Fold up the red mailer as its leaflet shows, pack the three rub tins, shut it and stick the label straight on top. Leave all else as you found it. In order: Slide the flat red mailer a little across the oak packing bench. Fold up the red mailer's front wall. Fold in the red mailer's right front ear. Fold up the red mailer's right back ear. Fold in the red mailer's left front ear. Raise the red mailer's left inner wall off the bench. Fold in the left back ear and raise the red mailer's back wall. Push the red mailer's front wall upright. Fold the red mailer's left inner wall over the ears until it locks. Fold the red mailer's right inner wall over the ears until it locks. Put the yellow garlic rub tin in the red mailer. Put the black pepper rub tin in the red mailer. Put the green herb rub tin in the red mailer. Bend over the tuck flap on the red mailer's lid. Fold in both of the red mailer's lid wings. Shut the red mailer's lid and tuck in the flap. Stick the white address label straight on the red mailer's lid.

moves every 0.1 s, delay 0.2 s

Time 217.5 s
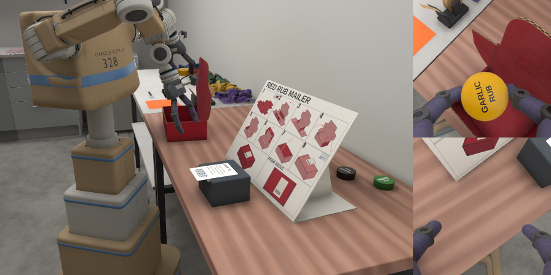C520 R484591527535593487465500406105t500439646i500560647e451497493 L475571624525586544586500450048t500536646i500471646e465471627

L498554498499492500500
L499552498500491499500
L499550499500491499500e523554486
L499546500499495500500
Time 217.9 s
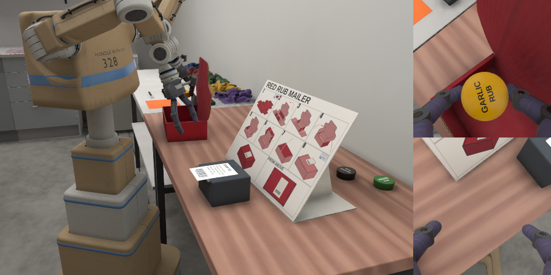C520 R484591527535593487465500406105t500439646i500560647e451497493 L475594623519586546592501461048t500536646i500471646e476492615

L499543501
L499536501499500499500e508540496
L498527500e507533500
L498513500e504518502
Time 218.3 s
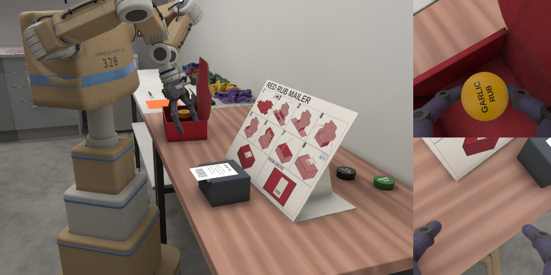C520 R484591527535593487465500406105t500439646i500560647e451497493 L475615623516586548594501467048t500536646i500471646e482512612

hold
hold
hold
hold
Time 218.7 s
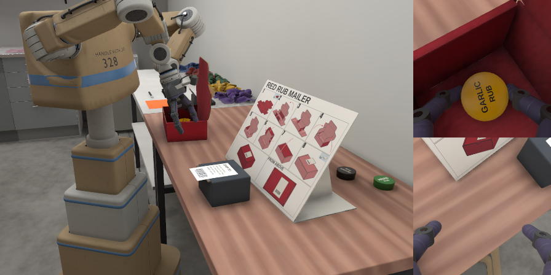C520 R484591527535593487465500406105t500439646i500560647e451497493 L475620622517587547594500467048t500536646i500471646e483517612

L500499501
L500500502
hold
hold
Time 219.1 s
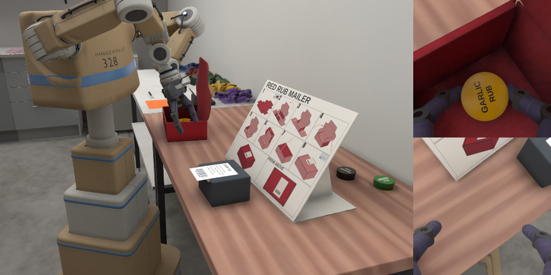C520 R484591527535593487465500406105t500439646i500560647e451497493 L475620623517587547594500467048t500536646i500471646e483517612

L499498500
hold
Lt500488497i500518495
Lt500496499i500506499
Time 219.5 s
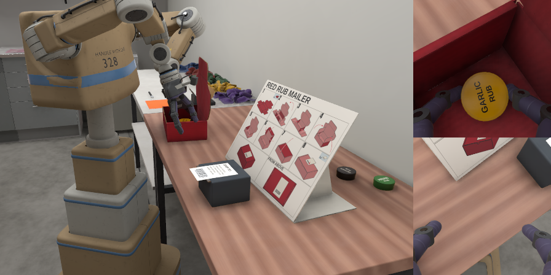C520 R484591527535593487465500406105t500439646i500560647e451497493 L475620623517587547594500467048t500536646i500471646e483517612

Lt500501500i500499500
Lt500503500i500497500
Lt500505500i500495500
Lt500514500i500482500
Lt500511500i500484500
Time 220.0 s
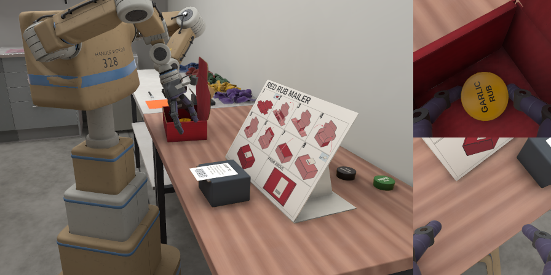C520 R484591527535593487465500406105t500439646i500560647e451497493 L475620623517587547594500467054t500539646i500468647e483517612

Lt500504500i500490500
hold
Lt500498500
L499497501
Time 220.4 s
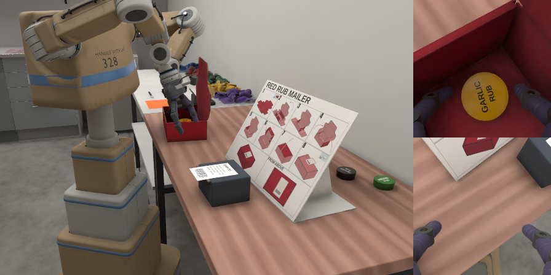C520 R484591527535593487465500406105t500439646i500560647e451497493 L475620623517587547594500467079t500549646i500453647e483517612

L499484501
L499468500
L499455500
L499447500e492452515
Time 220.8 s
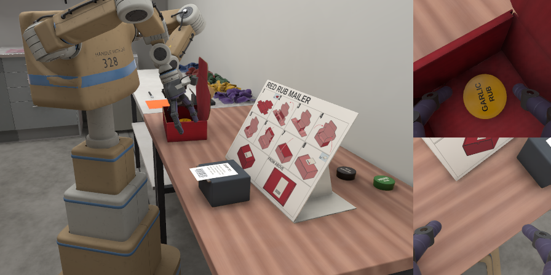C520 R484591527535593487465500406105t500439646i500560647e451497493 L475614623517587547594500467078t500548646i500453647e483511614

L497449497e483448509
L496450493e479451507
L495451492e479458510
L495451493
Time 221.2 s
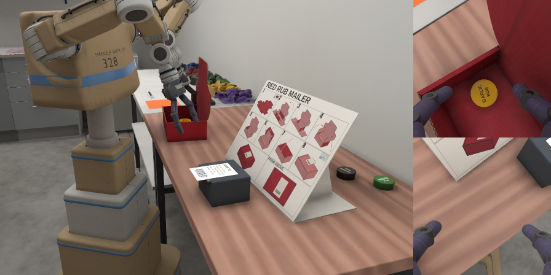C520 R484591527535593487465500406105t500439646i500560647e451497493 L474592621517587547594499467078t500548646i500453647e477489619

L497449494e473461516
L499449496501500501500e467460516
L500448498501502501500e466464518
L502448500501505500500e469470519
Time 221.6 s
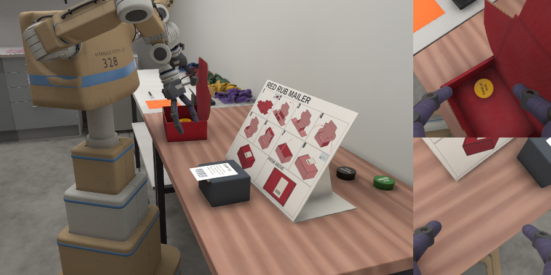C520 R484591527535593487465500406105t500439646i500560647e451497493 L474571619517587547594500467078t500548646i500453647e465472626

L505449503500508500500e470474521
L508450507500510501500e470478523
L514456516501511500500
L520465524501512500500
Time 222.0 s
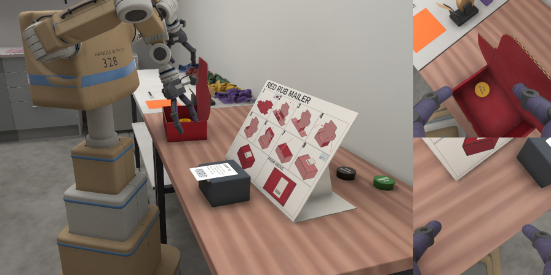C520 R484591527535593487465500406105t500439646i500560647e451497493 L476549620522587544590500456078t500548646i500453647e451460636

L527476532501513500500
L530488537501512499500
L531496539501512499500
L530500539501512499500e505508536
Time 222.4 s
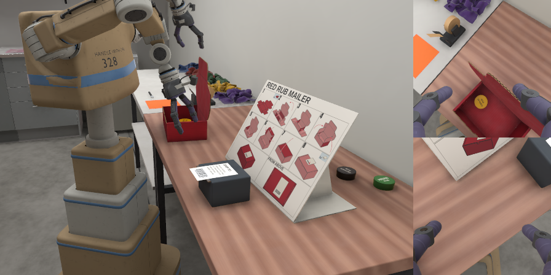C520 R484591527535593487465500406105t500439646i500560647e451497493 L487539633529587540581500441078t500548646i500453647e447457651

L530501538500512499500e504510537
L529501537500512499500
L529501537501512499500
L529501535501512499500
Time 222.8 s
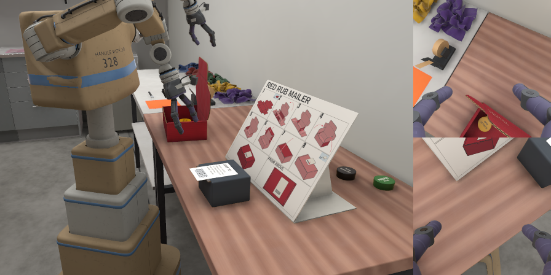C520 R484591527535593487465500406105t500439646i500560647e451497493 L501539649535587534569500427078t500548646i500453647e448462668

L528501534501512499500
L527501535501512499500
L526500533501512498500
L526500531500512498500
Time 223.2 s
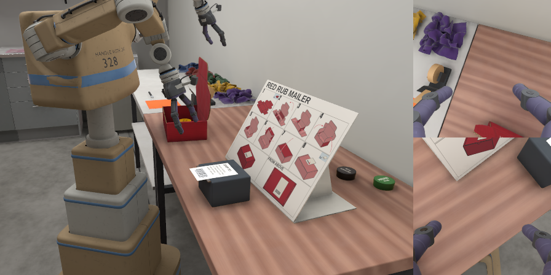C520 R484591527535593487465500406105t500439646i500560647e451497493 L514540664541587527555501416078t500548646i500453647e449470683

L525500530500512499500
L524501529501512499500
L522501528501512499500
L520500526501511499500
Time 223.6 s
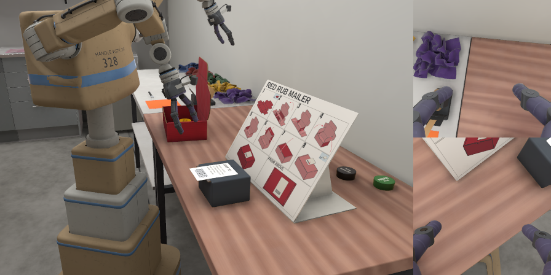C520 R484591527535593487465500406105t500439646i500560647e451497493 L525541677545587519539500408078t500548646i500453647e450479694

L511499515501507499500
hold
hold
hold
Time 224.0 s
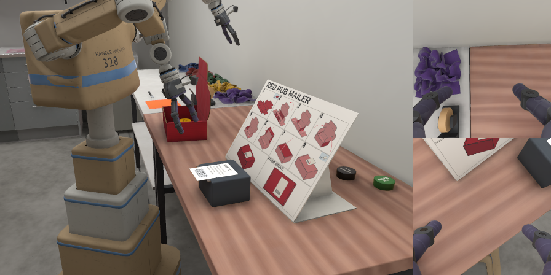C520 R484591527535593487465500406105t500439646i500560647e451497493 L531542685548587514528500404078t500548646i500453647e451484698

hold
hold
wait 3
B501499499
B504495497
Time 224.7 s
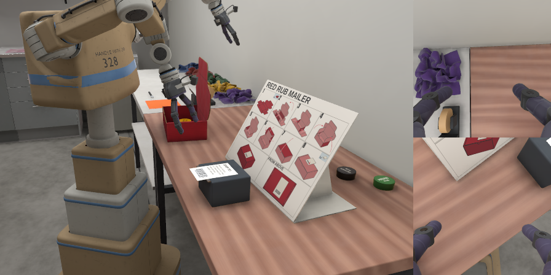C520 R484591527535593487465500406105t500439646i500560647e451497493 L531541684548587514528500404078t500548646i500453647e450484698

B509489495
L499498496 B514483494
B518477491
B522473488
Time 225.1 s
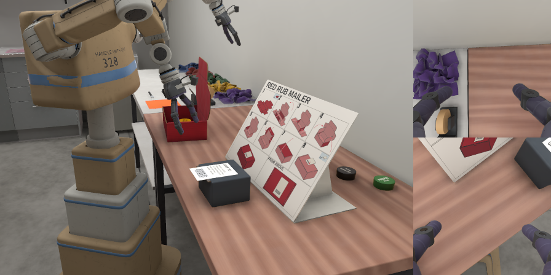C520 R485591523535593486464500407105t500439646i500560647e452498487 L534542680548587514527500404078t500548646i500453647e455484691

B527467486
B530463485
B533458483
B537454481
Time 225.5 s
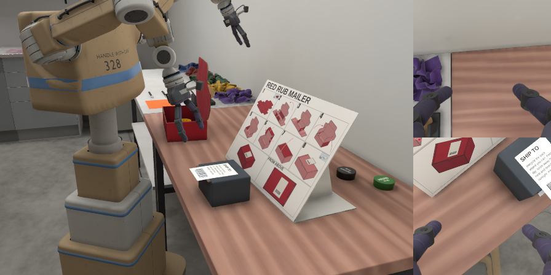C520 R490591505535593485461500408105t500439646i500560647e456497469 L544542659548587512524500403078t500548646i500453647e466484673

B539451480
B541448478
B543445477
B544444477
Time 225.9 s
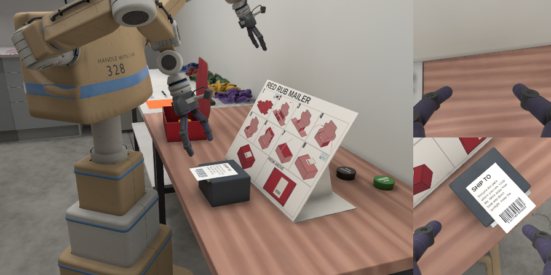C520 R496591476534593483455500411105t500439646i500560647e460497441 L559542627549587509518500402078t500548646i500453647e483484644

B545444477
B545444476
B544445477
B543445477
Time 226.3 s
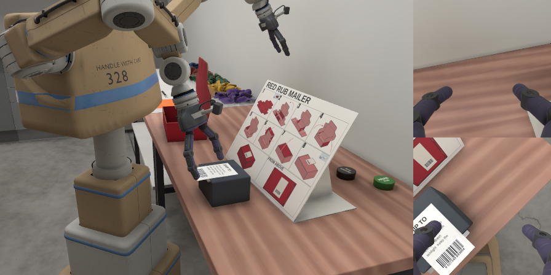C520 R501591440533593481449500414105t500439646i500560647e463497408 L575541586550587506511500401078t500548646i500453647e500484610

B542446478
B541448479
B539451480
B536454481
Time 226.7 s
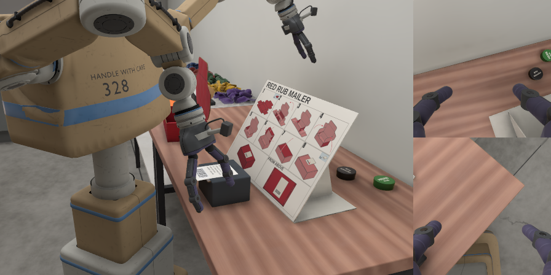C520 R503591406531593479443500418105t500439646i500560647e463497377 L587541547550587502504500400078t500548646i500453647e513484576

B532459483
B529464485
B527467486
B522473488
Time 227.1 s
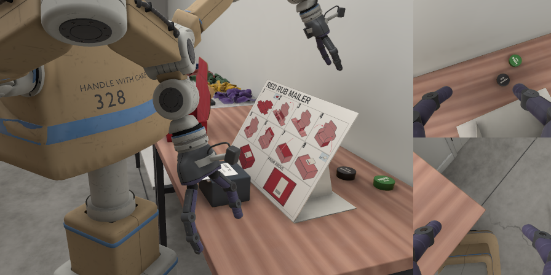C520 R503591378530593477439500421105t500439646i500560647e462497353 L595541514550587500499500400078t500548646i500453647e522484548

B517478491
B513484493
B509490496
hold
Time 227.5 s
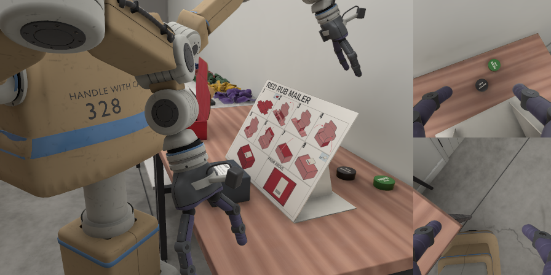C520 R503591361529593476436500423105t500439646i500560647e460497339 L599541494550587498495501400078t500548646i500453647e527484533

hold
hold
hold
hold
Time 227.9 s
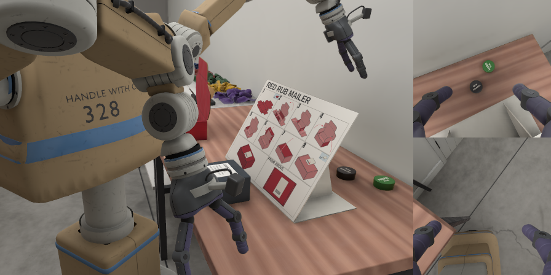C520 R503591359529593476436500423105t500439646i500560647e460497338 L599542492550587498495500400078t500548646i500453647e527484531

L506517504501502504500t500504500i500495500e512513498
L514536511501503507500t500513500i500486500e521527499
L518546515501504509500e522529497
L516547514501504509500t500508500e520525493
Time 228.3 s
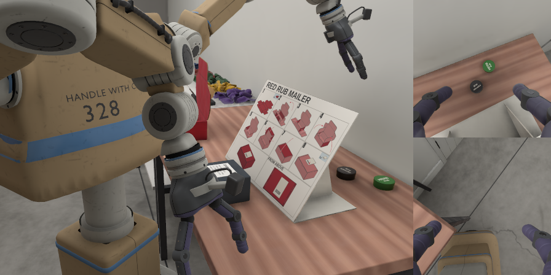C520 R503591359529593476436500423105t500439646i500560647e460497338 L601547493546589498493501400083t500550646i500450647e532490531

L510547510501504509500e518522490
L506548506501504508500e517522489
L502548502501504508500e517524488
L499547501501504508500e516527488
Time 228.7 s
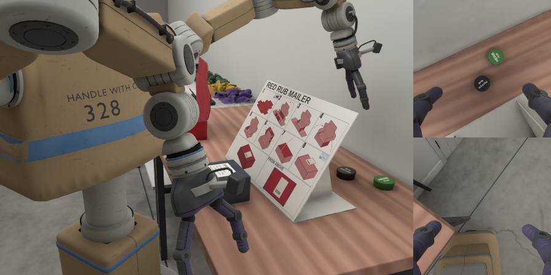C520 R503591359529593476436500423105t500439646i500560647e460497337 L608568498533594497487501401105t500561646i500440647e540500527

L496546500501504508500
L496542499501504508500
L495539498501505509500e515521476
L496534498501504508500
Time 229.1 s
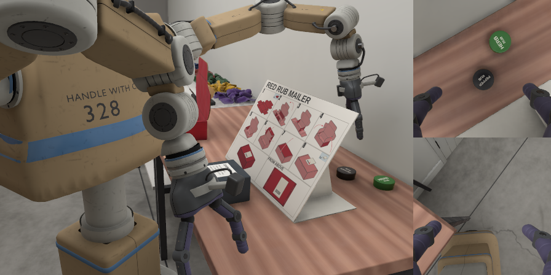C520 R503591359529593476436500423105t500439646i500560647e460497338 L607590499520598497481501402105t500561646i500440647e546509521

L496521499501502505500
L498505500500501501500
hold
hold
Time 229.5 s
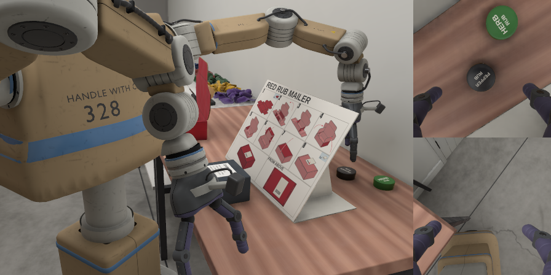C520 R503591359529593476436500423105t500439646i500560647e460497338 L607602498510599498476500403105t500561646i500440647e549515515

hold
hold
L498512499t500486500i500511500
L498525500
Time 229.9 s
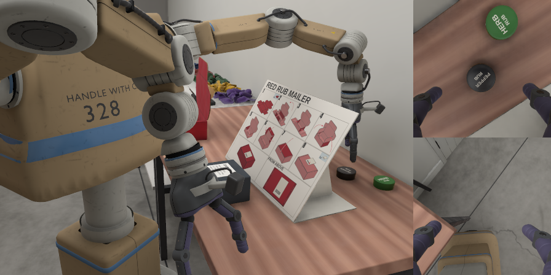C520 R503591359529593476436500423105t500439646i500560647e460497338 L607602498510599497476500403105t500561646i500440647e549515515

L499531500i500511500
L499530500i500511500
L498525499t500498500i500511500
L498520500t500496500i500511500
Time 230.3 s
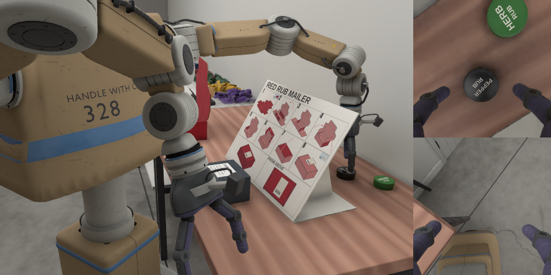C520 R503591359529593476436500423105t500439646i500560647e460497338 L607615498510599498476500403078t500547646i500453647e551522513

L498510500t500493500i500512500
L498502500t500492500i500512500
Lt500489500i500505500
Lt500488500i500505500
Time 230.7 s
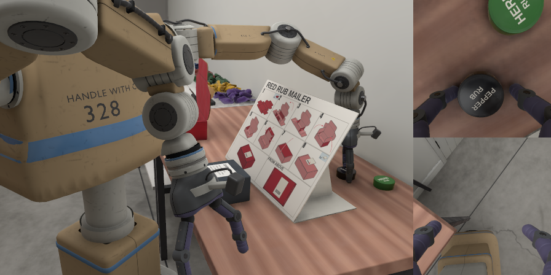C520 R503591359529593476436500423105t500439646i500560647e460497338 L607621498510599497476500403057t500540646i500467647e551526512

Lt500498499i500507498
Lt500495498i500518495
Lt500489497i500527492
Lt500485497i500523493
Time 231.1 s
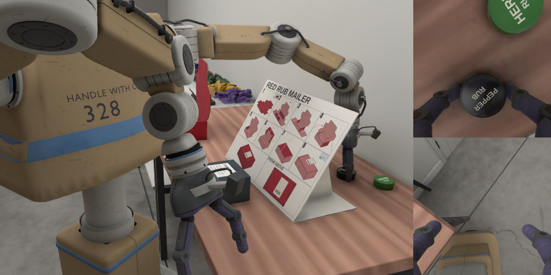C520 R503591359529593476436500423105t500439646i500560647e460497338 L607621498510599497476500403050t500537646i500470646e551525512

L498497500t500482496i500523493
hold
hold
Lt500483497
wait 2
R500488482499504499500 L498478500
R502477463498509499500 L499458500
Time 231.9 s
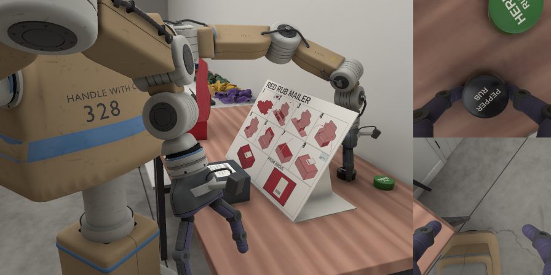C520 R503591359529593476436500423105t500439646i500560647e460497338 L607621498510599497476500403049t500537646i500471646e551525512

R502472454498511499500e478479487 L500449500
R503472453499511499500e479478492 L500449500
R504471454498511499500 L500450501500499498500
R504471455498511499500 L500450500500498495500
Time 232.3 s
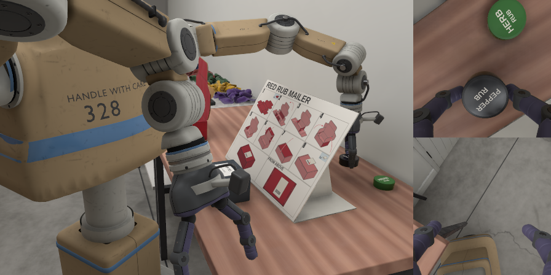C520 R504582343527592470427499432105t500439646i500560647e451489332 L608604499511599497476500403049t500536646i500471646e549515515

R503471454498511499500 L500449501499497493500
R502472453497511499500 L499450500499497493500
R501471452497511498500 L498449500499497493500
R499471454498511498500 L497450499499498492500
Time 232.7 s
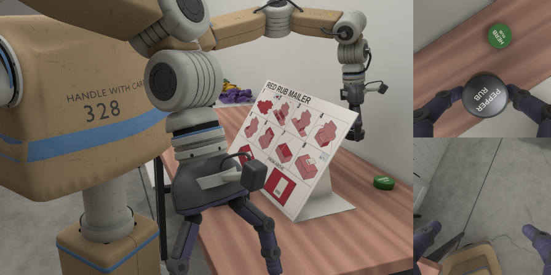C520 R506570324522591465417499445105t500439646i500560647e445486328 L609583499519598496479500402049t500536646i500471646e545506521

R495470455498511499500 L495451497499498492500e488480508
R492471457497511499500 L493453497499497492500e488479506
R488473460497511499500 L492455496499497492500e488481505
R483474464497511499500 L491456496499497492500e487480504
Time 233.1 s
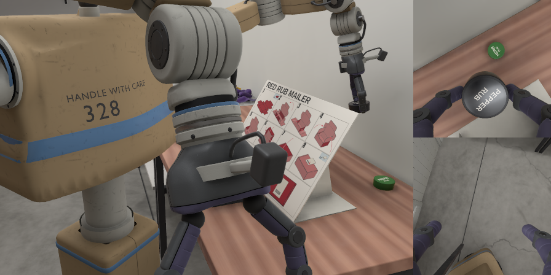C520 R505558304517590459409499459105t500439646i500560647e441483328 L608562498531595495483501401049t500536646i500471646e539497527

R476475468497511499500 L490458495499497492500e486479503
R472478473497510498500e487488502 L489460495499497492500e486480503
R471480476498511499500e488488503 L489462495499497492500e486481502
R474482479498510499500e492493502 L491467496499498493500e487484501
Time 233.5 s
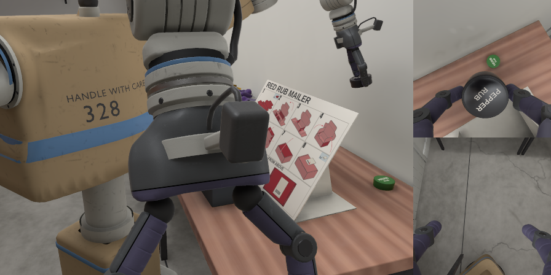C520 R497547288511588454403499475105t500439646i500560647e435479327 L605544497542590495487501401049t500536646i500471646e532489530

R484489487499507499500 L495480497499499496500e493490499
R494496496499503500500 L497492499
L499498500
hold
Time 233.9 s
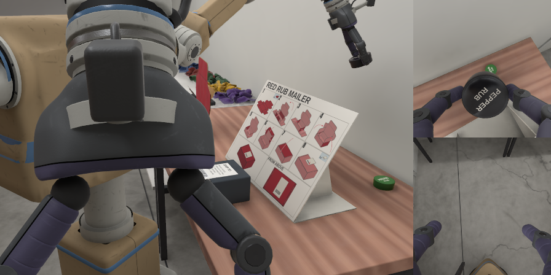C520 R489541281507587451401501487105t500439646i500560647e432477328 L603533495550587495490500400049t500536646i500471646e528485531

R498499500
hold
B500500501
B500500505
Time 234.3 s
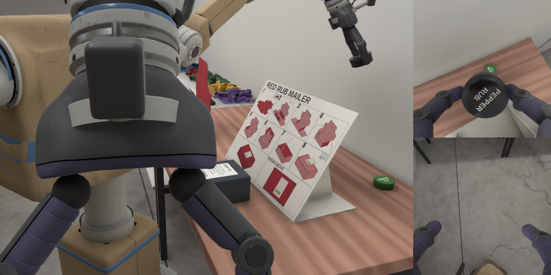C520 R489541281507587450401500487105t500439646i500560647e432477328 L603534495550587495490500400049t500536646i500471646e528485531

B500501511
B500502517
B500502523
B500503529
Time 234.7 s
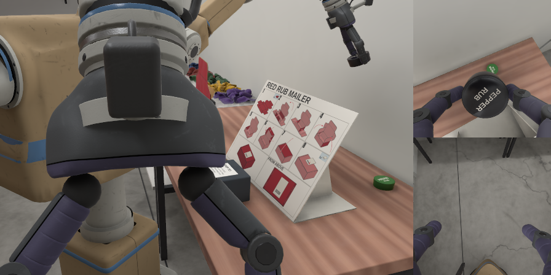C520 R493542283508587451401500484105t500439646i500560647e436477328 L602534499550587496492500400049t500536646i500471646e526485534

B500504535
B500504540
B500504546
B500505551
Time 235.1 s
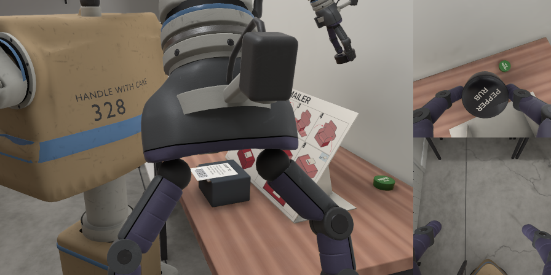C520 R508542290512587452403500475105t500439646i500560647e448477330 L596534516550587501502500400049t500536646i500471646e516485544

B500506556
B499506559
B499506563
B500507567
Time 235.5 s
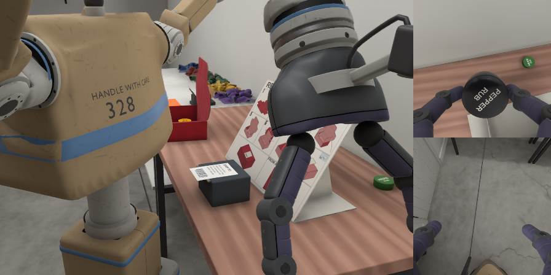C520 R531542305520587454408500460105t500439646i500560647e467477335 L582534542549587509518500402049t500536646i500471646e498485558

B500507572
B499507575
B499508577
B499508579
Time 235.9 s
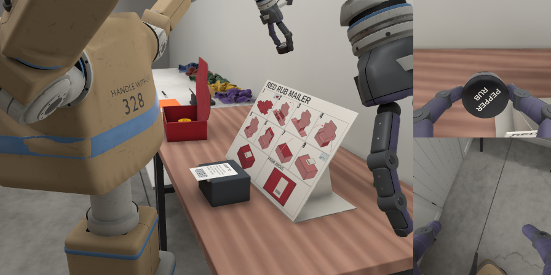C520 R558542330529587459419500442105t500439646i500560647e489477346 L559534572546587519538500407049t500536646i500471646e472485570

B499508580
B500508583
B500508585
B499508586
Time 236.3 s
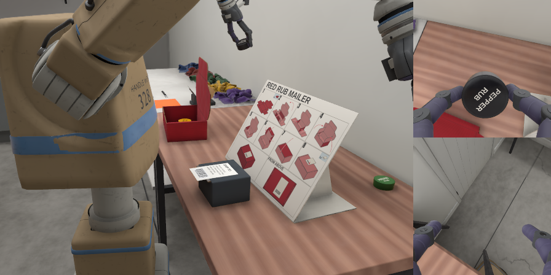C520 R581541365538587467435500424105t500439646i500560647e511477365 L524534601540587529559500419049t500536646i500471646e441485578

B499509585
B499509586
B499508586
B499508584
